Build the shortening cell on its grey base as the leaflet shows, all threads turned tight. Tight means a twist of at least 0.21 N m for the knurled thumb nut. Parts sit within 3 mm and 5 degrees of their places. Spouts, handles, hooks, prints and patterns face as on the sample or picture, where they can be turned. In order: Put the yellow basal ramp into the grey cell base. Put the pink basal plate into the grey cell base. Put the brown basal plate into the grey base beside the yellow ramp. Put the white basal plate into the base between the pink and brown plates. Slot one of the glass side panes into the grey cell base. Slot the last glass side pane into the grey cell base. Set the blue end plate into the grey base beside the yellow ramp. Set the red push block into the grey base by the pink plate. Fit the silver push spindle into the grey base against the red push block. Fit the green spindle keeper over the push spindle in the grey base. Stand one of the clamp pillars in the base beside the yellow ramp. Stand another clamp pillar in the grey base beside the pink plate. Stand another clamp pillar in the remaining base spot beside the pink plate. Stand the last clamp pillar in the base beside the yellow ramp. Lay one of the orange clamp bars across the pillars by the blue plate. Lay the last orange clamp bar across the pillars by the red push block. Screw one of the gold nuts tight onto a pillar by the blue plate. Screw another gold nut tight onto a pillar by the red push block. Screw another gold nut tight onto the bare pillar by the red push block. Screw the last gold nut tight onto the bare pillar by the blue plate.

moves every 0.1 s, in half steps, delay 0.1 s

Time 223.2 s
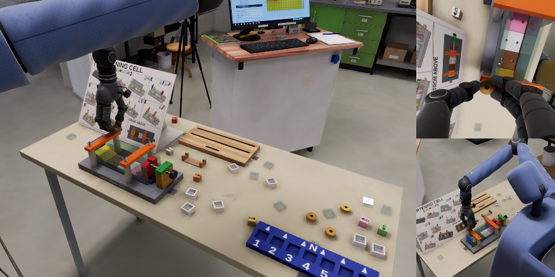C532 R415646505499600498451498413019t500479676i515519678m485520677e494519444

R499500497500596500500
R499500497500596500500e512520489
R497500497500596500500
R497500497500594500500
R497500497500594500500e506518494
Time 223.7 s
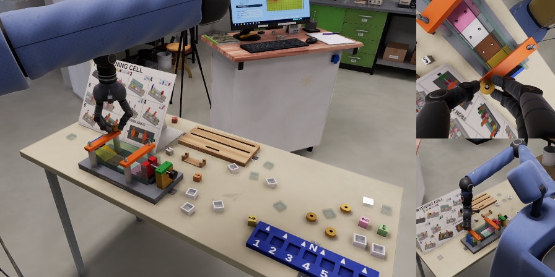C532 R415646505499600500403499477019t500479676i515519678m485520677e496524442

R497500497500592500500
R495500496500590500500
R494500498500592500500e503516499
R496500499501592498500
R494500498501592498500
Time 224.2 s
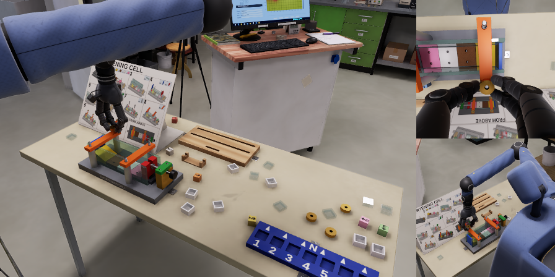C532 R415646504499600501425499567018t500479676i515519678m485520677e497528442

R496500499500590500500e503516499
R496500499500590500500
R496500501500590500500e496508505
R496500501500584500500e491470508
R496500501500572500500e481440513
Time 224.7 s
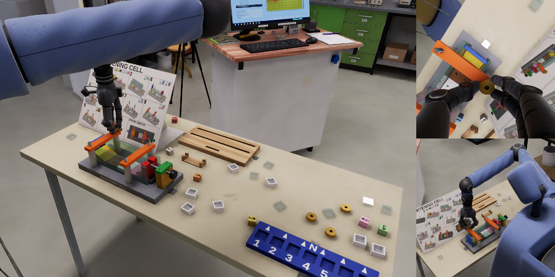C532 R414646504501600501502499600018t500478676i515519678m485520677e497531443

R496498501500544500500e487454506
R496498499500514500500
hold
hold
R496498499503498499500t500505499i500497499m500495499
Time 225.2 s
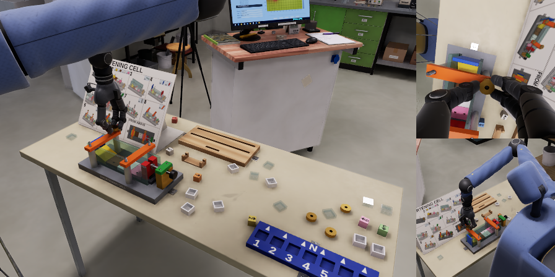C532 R414646504502600501536498593019t500478676i515519678m485520677e494522445

R496498499503492499500t500501500i500499500m500500501
R496496499503472499500t500499500i500502500m500502500
R498496499500450500500t500497500i500503500m500503500
R498496499500430500500t500496499i500504499m500504499e503490492
R498494499500416500500t500496500i500503500
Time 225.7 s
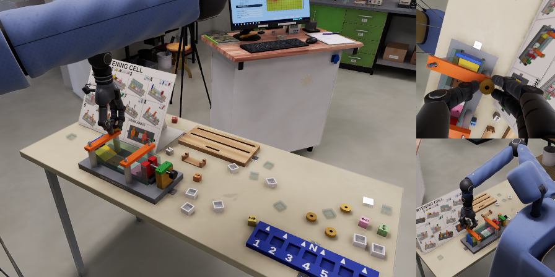C532 R414646504502600503516497599023t500476676i515521678m485523678e495521444

R499494497500410500500e503486491
R501496498500408500500t500499500i500502500
R500496500500408500500i500503500
R500498500500406500500t500499500m500501501e499488496
R500498500501406498500
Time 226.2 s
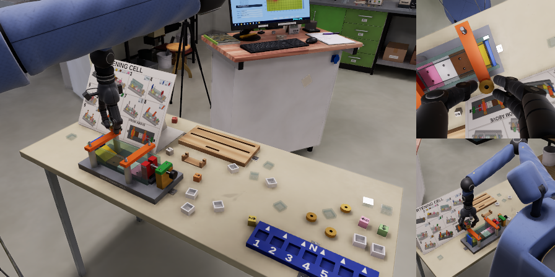C532 R414645504499600502437497578030t500473676i515525678m485525677e495518442

R500498500501410498500e496486501
R497498501500408500500
R497496501500408500500e496484501
R497496501500408500500
R497498503500408500500e489482507
